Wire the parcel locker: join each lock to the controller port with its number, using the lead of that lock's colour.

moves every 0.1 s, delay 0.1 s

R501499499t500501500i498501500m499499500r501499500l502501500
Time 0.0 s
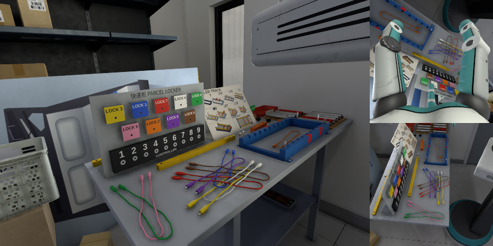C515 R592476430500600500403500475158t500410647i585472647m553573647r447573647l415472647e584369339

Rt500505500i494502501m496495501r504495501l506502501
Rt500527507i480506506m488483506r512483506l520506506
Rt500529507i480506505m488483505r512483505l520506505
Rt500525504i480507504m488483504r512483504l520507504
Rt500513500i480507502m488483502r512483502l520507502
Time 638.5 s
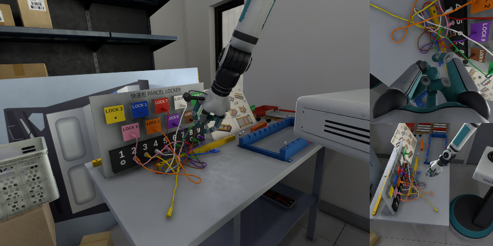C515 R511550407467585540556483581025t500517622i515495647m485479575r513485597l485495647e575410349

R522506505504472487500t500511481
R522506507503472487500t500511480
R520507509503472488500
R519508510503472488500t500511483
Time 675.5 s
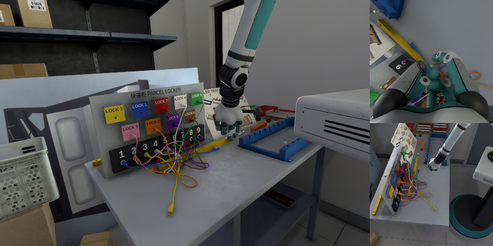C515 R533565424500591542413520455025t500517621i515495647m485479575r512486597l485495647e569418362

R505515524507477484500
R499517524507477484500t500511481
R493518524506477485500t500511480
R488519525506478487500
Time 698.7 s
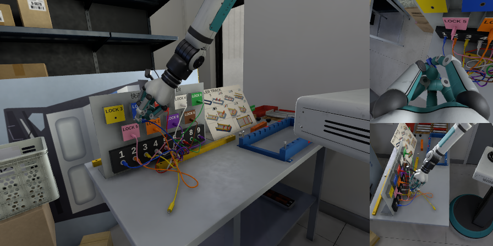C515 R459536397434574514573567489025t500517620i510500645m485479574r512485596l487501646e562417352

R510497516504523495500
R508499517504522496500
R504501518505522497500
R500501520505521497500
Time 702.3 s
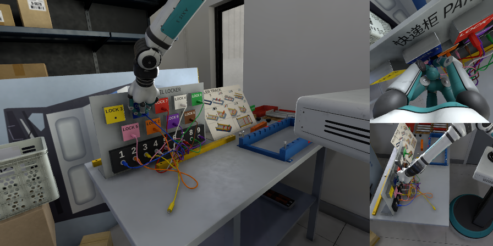C515 R453537428472577557558561446025t500517621i510505644m485479574r512485596l487505645e547431355

R499501503
hold
R500498503
R500496502
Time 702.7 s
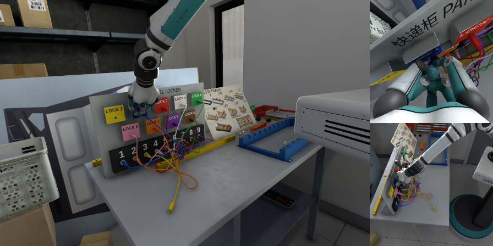C515 R453537428472577557558561446025t500517620i510506643m485479574r512485596l487505645e547431355

hold
hold
hold
R502499500
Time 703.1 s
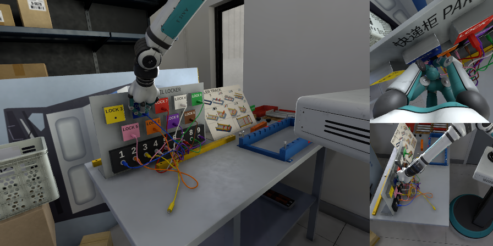C515 R453537428472577557558561446025t500516621i510506643m485479574r512485596l487505645e547431355

R504499497
R505500496
R505500494
R506500493
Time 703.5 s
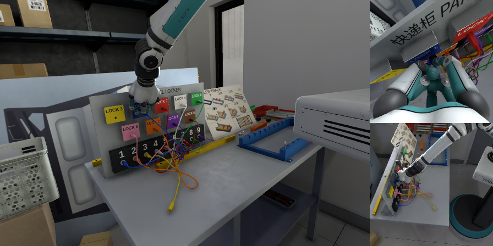C515 R454537427472577557558561446025t500517620i510502645m485479574r512485596l487502646e547430354

R506499493
R505499495
hold
hold
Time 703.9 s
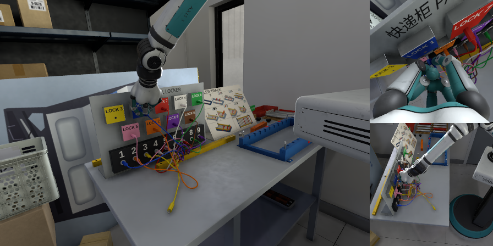C515 R456537425471577557558561446025t500517620i510501645m485479574r512485596l487500646e548428353

hold
R500498503496501496500
R498497506492501494500
R497498505494500496500
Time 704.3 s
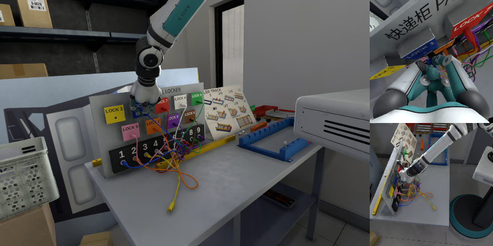C515 R456537426475580554560557443025t500517620i510501645m485479574r512485596l487500646e548429354

R498498503
R499498502
R499498502500500500500
R499498502
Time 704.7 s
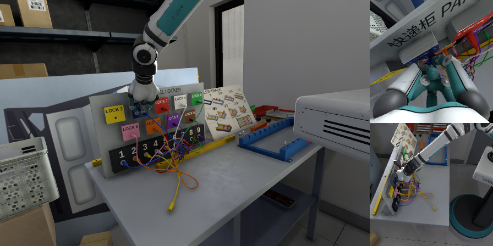C515 R454537427477583551561553441025t500517620i510501645m485479574r512485596l487501646e547431355

hold
hold
hold
R501498502
R501498503
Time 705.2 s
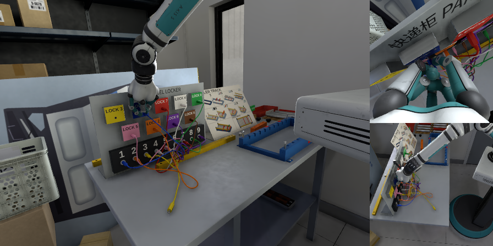C515 R454537428477583551561553441025t500516621i510502645m485479574r512485596l487501646e546432356

R500497503
R500496503
R498496501
R496497499
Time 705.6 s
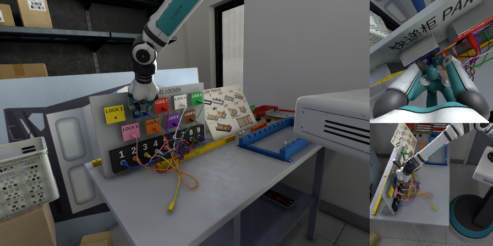C515 R454537428477583551561553441025t500517620i510502644m485479574r512485596l487503645e546432356

R497499499
R498499501
R499497503
R499495504
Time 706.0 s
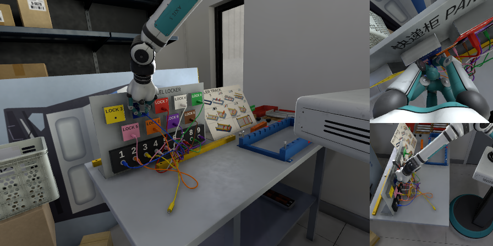C515 R453537428478583551561553441025t500516621i510504644m485479574r512485596l487503645e546433356

R499497503
R500500502
hold
hold
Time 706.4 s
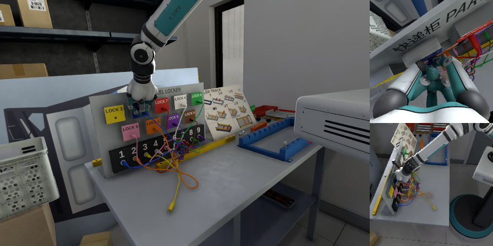C515 R453537428477583551561553441025t500517620i510504644m485479574r512485596l487504645e545433356

hold
R500497501
hold
hold
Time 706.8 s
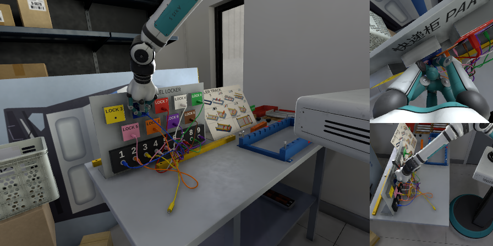C515 R453537428477583551561553441025t500517620i510504644m485479574r512485596l487504645e546433356

R499496502
R498495503
hold
R499497503
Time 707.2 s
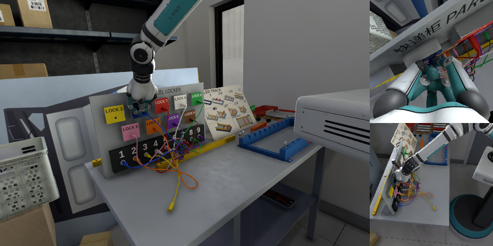C515 R453536429478583551561552441025t500517621i510505644m485479574r512485596l487505645e545433356

R500499502
R500501502
R499501502
hold
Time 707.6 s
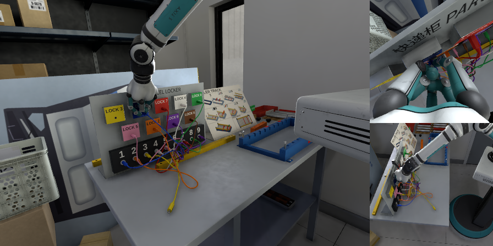C515 R453537429477583551561553441025t500517620i510505644m485479574r512485596l487505645e545433356

R500498502
R500497502
hold
R499497502
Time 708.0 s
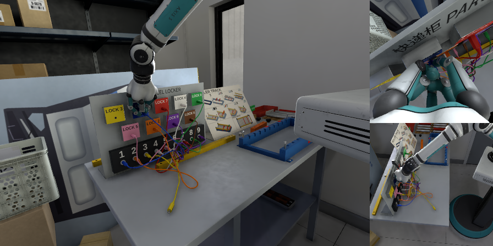C515 R453537429477583551561553441025t500516621i510505644m485479574r512485596l487505645e545433356

hold
hold
R500498502t500511483i503497499l497497499
Ri508497500l492497500
Rl492497500
